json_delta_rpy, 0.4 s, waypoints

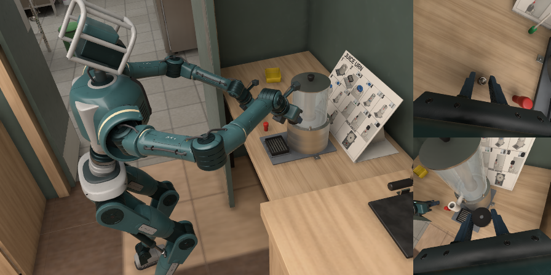R 620 -269 252, 59 28 -76, 42 -91 -1, 39. L 668 94 33, 56 5 -83, 7 -100 -1, 30. Base. Camera 23 -1208 1080, 21 75 -63, 93 -36 -12

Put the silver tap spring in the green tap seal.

{"right": {"grip": 0.00}, "left": {"position": {"x": 0.1, "y": 0.0, "z": 0.2}, "grip": 0.17}, "base": {"forward": 0.2, "left": -0.2, "turn_left": 0.0}}
